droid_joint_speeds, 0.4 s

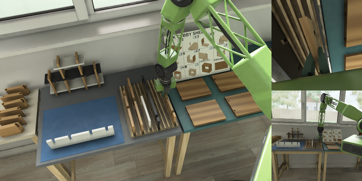R joints 17 55 120 1 5 25, 710 -200 46, 0 0 -100, -69 -73 0, 12. Torso joints 783. Base. Camera 340 558 1099, 39 -51 -76, -84 -54 -7

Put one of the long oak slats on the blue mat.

[0.00, -0.02, 0.01, -0.01, 0.02, 0.01, 1.00, 0.000, 0.000, 0.000, 0.000]
